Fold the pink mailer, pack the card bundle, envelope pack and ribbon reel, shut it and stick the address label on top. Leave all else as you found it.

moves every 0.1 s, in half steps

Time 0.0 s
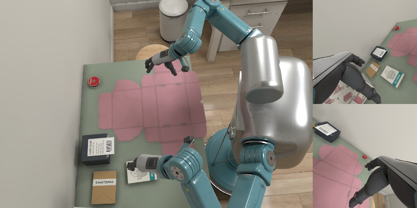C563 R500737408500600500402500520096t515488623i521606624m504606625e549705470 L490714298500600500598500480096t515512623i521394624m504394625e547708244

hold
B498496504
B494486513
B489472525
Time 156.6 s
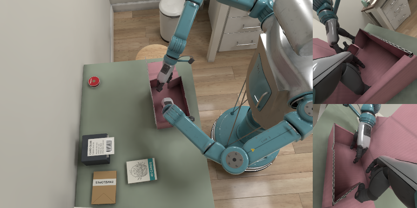C563 R502775412494600496444494418024t517520606i517574607m506543575e550697491 L504784380485599498515500401047t514496624i514411625m506456573e562730308

R503488494500464506500
R504488493498464504500
R504488493498464504500
R503488494500464506500
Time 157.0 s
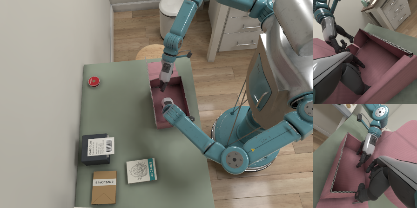C563 R504772411492599494468491406024t517520606i517574607m506543575e550702493 L504784380485599498515500401047t514496624i514411625m506456573e562730308

R502488496500464506500
R503488497500464506500
R503488500500464506500
R501486507498464504500e499514499
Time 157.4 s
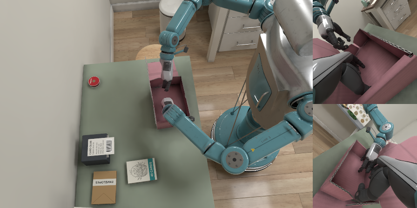C563 R505769410489599491491490401024t517520606i517574607m506543575e551708494 L504784380485599498515500401047t514496624i514411625m506456573e562730308

R498490524498468504500
R493494551498474504500
R486500576499484501500
R480504593497494500500
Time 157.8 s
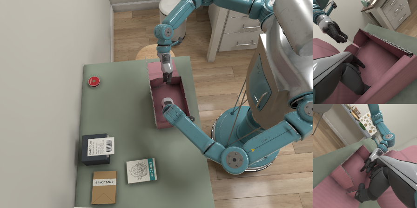C563 R504767421489599487513488402024t517520606i517574607m506543575e553711499 L504784380485599498515500401047t514496624i514411625m506456573e562730307

R480512598500498500500e526508539
R481522597504500499500e523504530
R482538589514500500500e515504519
R486560576524500502500e507506507
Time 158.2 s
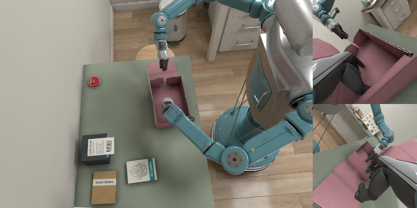C563 R500771441488599490514492401024t517520606i517574607m506543575e558713506 L504784380484599498515500401048t514496624i514411625m506456573e562730308

R489574568530500502500e501508501
R489576565531500504500e497508497
R491560549525500504500
R494530522513500502500
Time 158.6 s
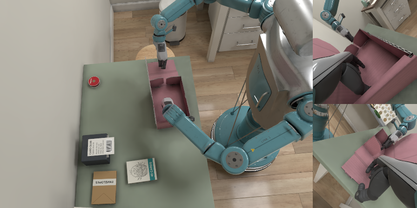C563 R499785455486599509514511402024t517520606i517574607m506543575e558715506 L504784380485599498515500401048t513496624i514411625m506456573e562730307

hold
hold
hold
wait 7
Ri503495502
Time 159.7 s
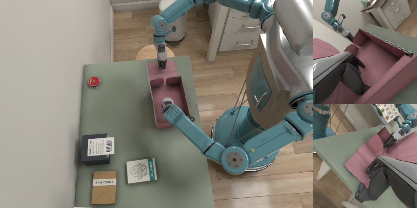C563 R498787456485598512514514402024t517520606i517574607m506543575e558715505 L504784380485599498515500401048t513496624i514411625m506456573e562730307

Ri503492497
Ri503491497
Ri502492496
Ri502492496
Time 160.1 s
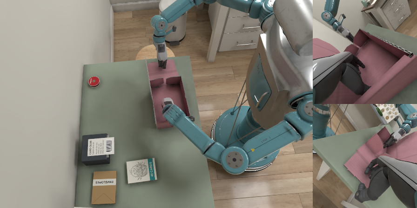C563 R498787456485598512514514402019t517520606i520565605m506543575e558715505 L504784380485599498515500401048t513496624i514411625m506456573e562730307

Ri502492495
Ri501493495
Ri500493495
Ri500494494
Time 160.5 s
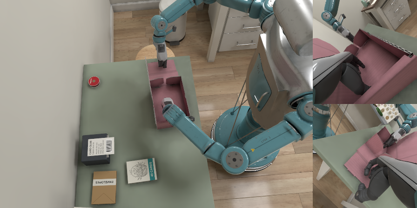C563 R498787456485598512514514402015t517520606i522555599m506543575e558715505 L504784380485599498515500401048t513496624i514411625m506456573e562730307

Ri500494494
Ri499494494
Ri499495494
R499504499i498495494
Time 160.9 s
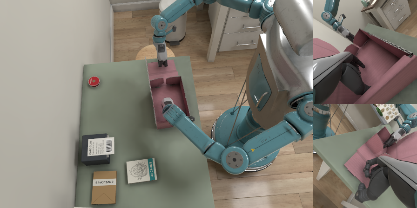C563 R498787456485598512514514402011t517520606i521549592m506543575e558715505 L504784380485599498515500401048t513496624i514411625m506456573e562730307

R496508498i499495495
R496514498i500495496
R497520494i500495496
R499522490i500496496
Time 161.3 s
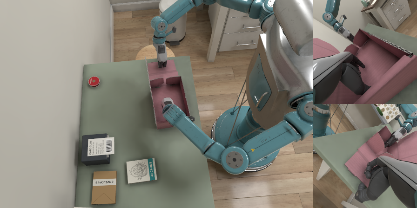C563 R498789456485598512514514402008t517520606i520542586m506543575e557716505 L504784380485599498515500401048t513496624i514411625m506456573e562730307

R498516486i500496496
R498510483i500496496
R498506486i500496496
R500504489i499496496
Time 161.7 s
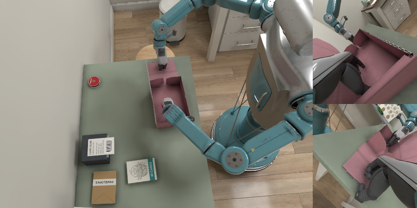C563 R498791453485598512514514402006t517519606i520537581m506543575e557717503 L504784380484599498515500401048t513496624i514411625m506456573e562730308

R500504492501498499500i499496496
hold
R499506493
hold
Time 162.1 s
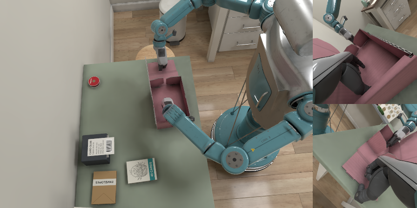C563 R498790453485598513515515402005t517518607i519533577m506543575e556717503 L504784381484599498515500401048t513496624i514411625m506456573e562730307

R499504493496500498500t500510500i502507513
R500502494483500497500t500510498i500531529
R500498494470500495500t499505499i498536526
R500498492463500493500i497528516
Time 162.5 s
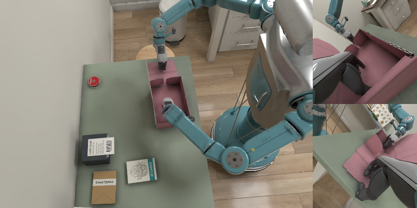C563 R498789453487599502514504401013t517522608i520556602m506543575e558720505 L504784381484599498515500401048t513497624i514412625m506456573e562730307

R499494490462500494500i496519506
R499490490462500494500i498509503
R499488493462500494500t498502498i498505501
R499484493461498496500
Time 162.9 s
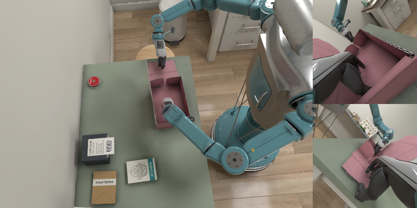C563 R499787453491596472513473405024t517520608i517574608m506543575e560726506 L504784380484599498515501401048t513497624i514412625m506456573e562730307

R497482494461498496500t498502497
R496482493463500496500
R496482493466500496500e501534480
R498482489475498496500t499502498e501528483
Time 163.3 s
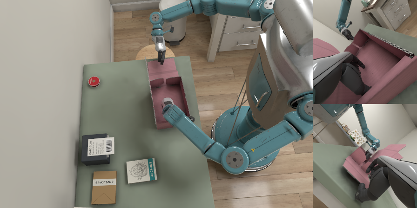C563 R499782452494586449512450414023t517520606i516574607m506543575e561733504 L504784380484599498515501401048t513497624i514412625m506456573e562730307

R499482487486498497500e500514492
R498478480t499502499e503506500
R499476476t499501500e506506503
R501476472e506506503
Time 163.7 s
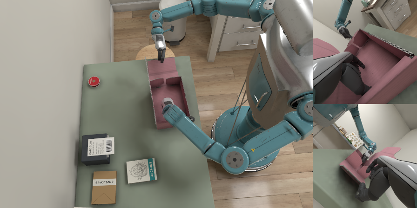C563 R499776450495584446512447416022t516521605i516574607m506543575e562734504 L504784380484599498515501401048t513497624i514412625m506456573e562730307

R500478467e504502504
R501482463t500500501e501500501
R503486459497500500500
R503490459493500498500
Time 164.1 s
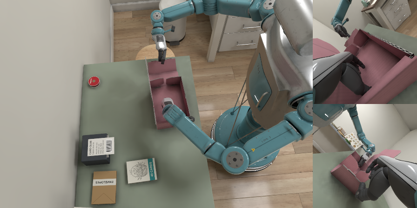C563 R500771443494583445512446417022t516522605i516574607m506543575e563734505 L504784380484599498515501401048t513497624i514412625m506456573e562730307

R503496462492498497500t499498502
R501500463489498497500
R501504466487500498500t499496502
R501516469494500500500t499496503
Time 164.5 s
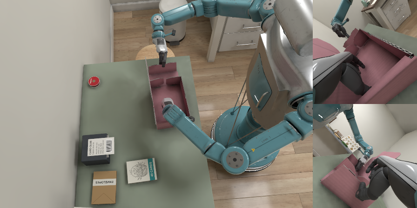C563 R501769437496580440511440420021t516523605i516574607m506543575e563736503 L504784380484599498515500401048t513497624i514412625m506456573e562730307

R501526472503500500500t499495503
R499516482
hold
Rt501499500
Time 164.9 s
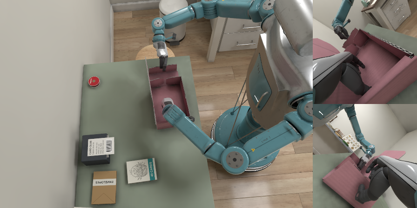C563 R501772434496580441511442420025t515518608i516574607m506543575e563737502 L504784380484599498515501401048t513497624i514412625m506456573e562730307

Rt501500500
R497504500i500497500
R497508506503500500500t501501499i501495500
R495512513506500500500
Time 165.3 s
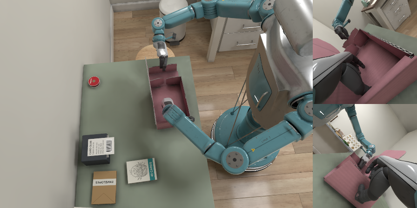C563 R501772434495581441511442419024t516518607i517572607m506543575e563737502 L504784380485599498515501401048t513497624i514412625m506456573e562730307

R494514517506500500500i500495500
R494514517506500500500i500495501
R494514517506500500500i500495500
R494514517506500500500i501495500
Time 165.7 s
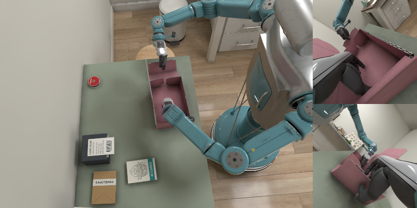C563 R500775439495584445512446417021t517519606i517565608m506543575e563737503 L504784380485599498515500401048t513497624i514412625m506456573e562730307

R494512517506500500500i501495500
R494512517507500502500i501495500
R494514517507500502500i500495500
R495514518507500499500i500495500
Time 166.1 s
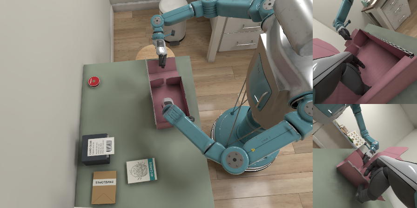C563 R500778443494586449512450414018t517519606i518559608m506543575e563736503 L504784380484599498515501401048t513497624i514412625m506456573e562730307

R495514518507500499500i500495500
R495512515506500500500i501495500
R495508510i501495500
hold
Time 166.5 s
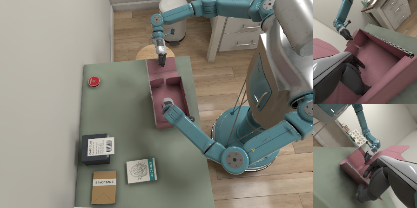C563 R499779446494588452512453413015t517519606i519554608m506543575e563736503 L504784380485599498515501401048t513497624i514412625m506456573e562730307

Rt500505499i500497498m500500499
Rt500502500i500498500
Rt500505500i500498500
Rt501504500
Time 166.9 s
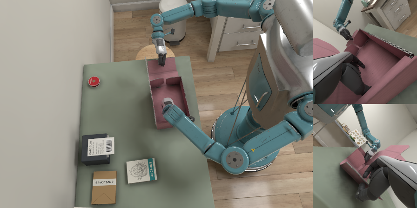C563 R499779445494588452512453413010t517523606i519552608m506543574e563736503 L504784380485599498515501401048t513497624i514412625m506456573e562730307

Rt501505500m500500501
Rt501505500
Rt500502500i500498499
Rt500505498i501494496m500500498
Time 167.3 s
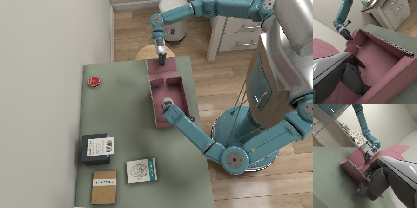C563 R499779445494588452513453413004t517527606i519550608m506543574e563736503 L504784380485599498515500401048t513497624i514412625m506456573e562730307

Rt500509496i502490493m500500497
Rt501511496i503490493m500500497
Ri502490494m500500497
R497504500t501510495i502488492m500500497
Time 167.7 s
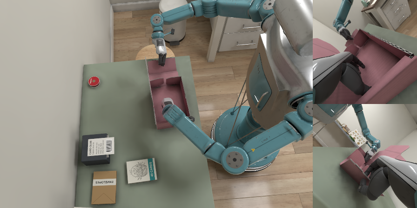C563 R500779445494587452513453413000t518534606i520548607m506543571e563736503 L504784380484599498515500401048t513497624i514412625m506456573e562730308

Rm500500497
Ri503487490m500500497
Ri503487491m500500497
hold
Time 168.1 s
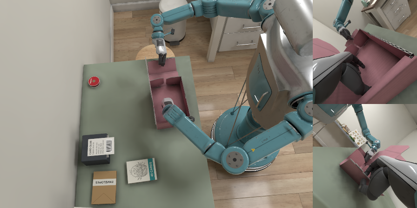C563 R500779445494587452513453413000t518534606i520548607m507543567e563736503 L504784380484599498515500401048t513497624i514412625m506456573e562730308

Rm500500497
hold
hold
Ri503487490m500501498
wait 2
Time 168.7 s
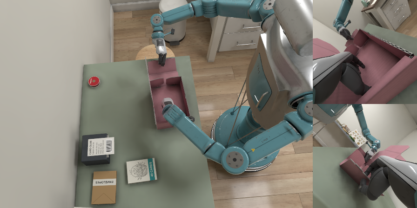C563 R500779445494587452513453413000t518534606i520548607m507544563e563736503 L504784380484599498515500401048t513497624i514412625m506456573e562730308

R499492493508500500500
R500478486516500502500
R502462476523500504500
R503454465528500504500
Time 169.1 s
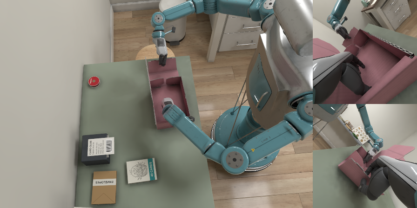C563 R500774442492593463514465407000t518534606i520548607m507544563e563732505 L504784380485599498515501401048t513497624i514412625m506456573e562730307

R504450452531500504500
R505452444534500504500
R505460435535500505500i503486489m500501500
R507470428534500504500
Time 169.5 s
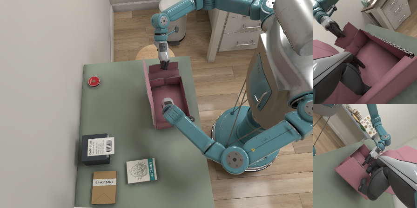C563 R502764431488599488514490402000t518535606i520549608m507545563e558723503 L504784380485599498515501401048t513497624i514412625m506456573e562730307

R507482425534500504500
R508492424535500503500e455456438
R510504422535498503500
R508512427532498502500t501507496i504485487
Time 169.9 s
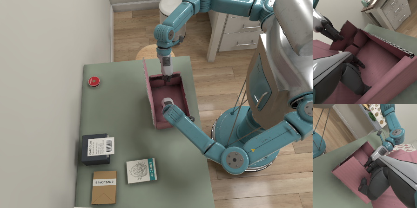C563 R504762416484598515514517402000t517535605i519550609m507545563e549714490 L504784380485599498515501401048t513497624i514412625m506456573e562730307

R506520437525498501500
R503522451517500501500
R501518472508500500500
R499508493499498499500
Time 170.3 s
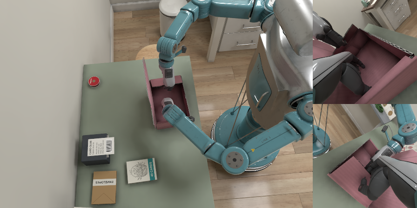C563 R505764409482595526513529405000t517535605i519551610m507545563e545711478 L504784380484599498515501401048t513497624i514412625m506456573e562730307

R495494527483498497500t501506497i504483484
R490488559469498493500
R486494579463500493500
R486504576465500492500
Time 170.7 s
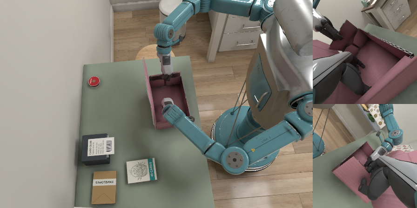C563 R503761420485599506514508401000t517535605i520550608m507545563e549715491 L504784380484599498515501401048t513497624i514412625m506456573e562730307

R490510559472500493500e532524555
R492512538482500495500
R495510518490498498500
R497508506496498498500
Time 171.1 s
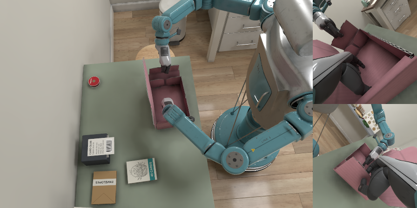C563 R502762427486599495514497401000t517535606i520549608m507545563e554718499 L504784380484599498515501401048t513497624i514412625m506456573e562730307

hold
hold
Rt500503499i501492494
Rt501500500i500499500
Rt500499500i500501500
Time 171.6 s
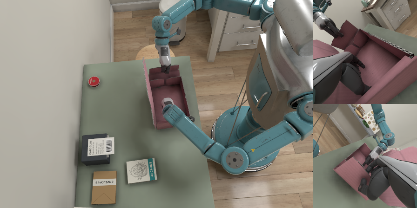C563 R502762427487599495514497401000t517535606i520549608m507545563e554718500 L504784380484599498515501401048t513497624i514412625m506456573e562730307

Rt500498500i499501500
Rt500497501i500502500
Rt500496501i500502500
Rt500492501i499512500m500498503
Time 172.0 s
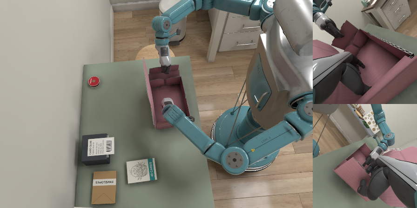C563 R502763427487599495514497401003t517531607i520552608m507545563e554719500 L504784380485599498515501401048t513497624i514412625m506456573e562730307

Rt499485499i498518499m500498507
Rt496480500i497520499m500498507
Rt498489501m500500506
Rt499495502m500500505
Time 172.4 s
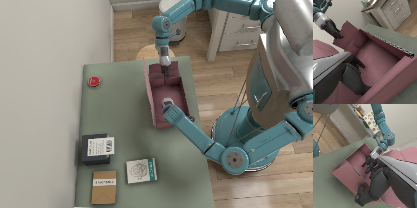C563 R502763427487599495515496401029t515514608i517573608m507543571e554719500 L504784380485599498515501401048t513497624i514412625m506456573e562730307

hold
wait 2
Rm500500501
R496500501
R496488504
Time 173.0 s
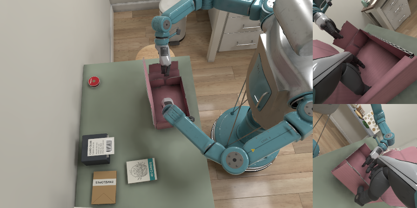C563 R502762427487599495515497401029t515514609i516574608m507543574e554719500 L504784380485599498515501401048t513497624i514412625m506456573e562730307

R496474507
R496458504
R496442501
R497448500t500501499
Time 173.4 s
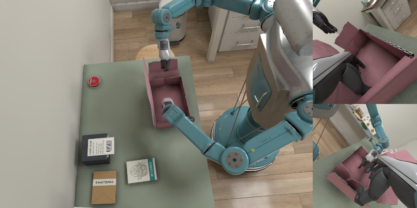C563 R502752428487599495515496401029t515514609i516574608m507543574e554715500 L504784380485599498515501401048t513497624i514412625m506456573e562730307

R496474501t501502498
Rt501503498
Rt501504499
Rt500504499
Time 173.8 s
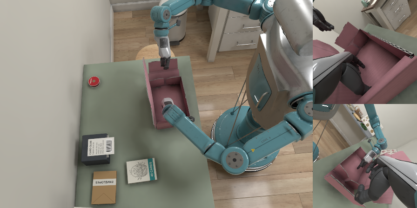C563 R502750428487599495514496401026t516518607i516574608m507543574e554714500 L504784380485599498515501401048t513497624i514412625m506456573e562730307

hold
hold
R497504500
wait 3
Rt501500501i500501502
Rt502495508i498507510
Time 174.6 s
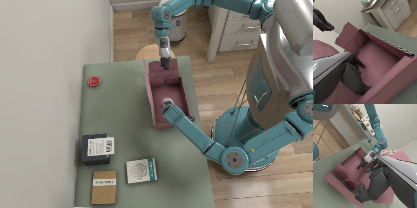C563 R502750428487599495515496401024t517520607i516575609m507543574e554714500 L504784380485599498515501401048t513497624i514412625m506456573e562730307

Rt501486516i498519517
Rt500475516i499525514
Rt497474509i501520506
Rt498481502
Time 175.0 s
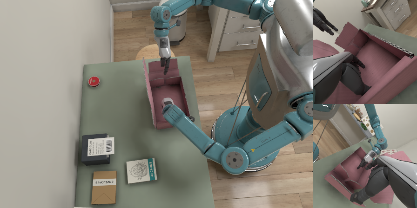C563 R502750428487599495514496401059t517497624i515600625m507543574e554714500 L504784380485599498515501401048t513497624i514412625m506456573e562730307

Rt499492500i501506499
Rt499496499
hold
R496504504496500498500t500507501i500491502
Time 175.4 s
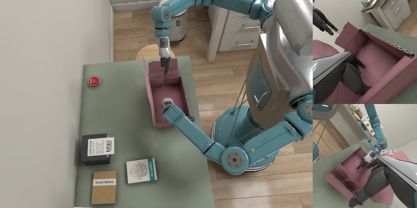C563 R502750428487599495514496401071t515488623i516606624m507543574e554714500 L504784380485599498515501401048t513497624i514412625m506456573e562730307

R494508522484500498500t500513502i500488502
R493514542475502499500t500516501i499489501
R493516551469502499500t500513500i500489500e534528539
R493516551468502498500t500510500i500489500
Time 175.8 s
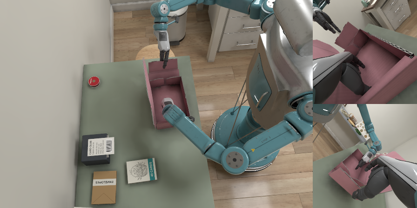C563 R501752435488597479514480403049t515504625i515592626m507543574e559719506 L504784380484599498515501401048t513497624i514412625m506456573e562730307

R491516549469502499500t500511500i500489500
R491518549469502499500t500513500i500489500
R493518548469500499500t500506500i500493500
R494524547469500499500t500504500i500495500m500500499
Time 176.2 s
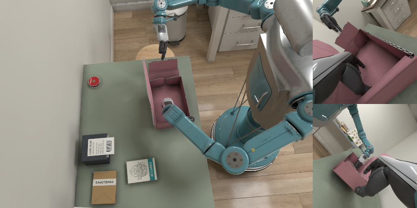C563 R500755446489588454512455412029t515516625i515578626m507543574e565725511 L504784380484599498515501401048t513497624i514412625m506456573e562730307

R494540541469502499500t500499500m500501500
R495560532475502499500t500502500i500496500
R497578511486500500500t500500499i500498500e502538484
R497580491494500500500t501509499i501490499m500500499e498530483
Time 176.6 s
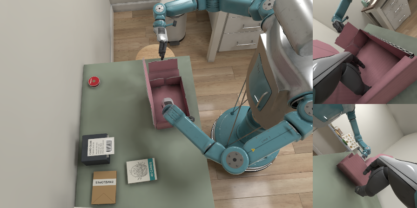C563 R500766451489580441511442420027t515517624i515575626m507544574e567734510 L504784380484599498515501401048t513497624i514412625m506456573e562730307

R499552490t500502500i500499500m499500500
Rt500505500i500495499
Rt499498500i499504500m500500501
hold
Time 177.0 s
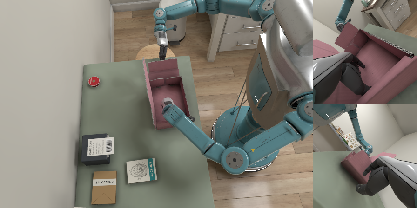C563 R500772450488579440511441420022t515521624i515572625m506544574e567736508 L504784380484599498515501401048t513497624i514412625m506456573e562730307

hold
hold
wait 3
R498510486499500499500
R500516470496500498500
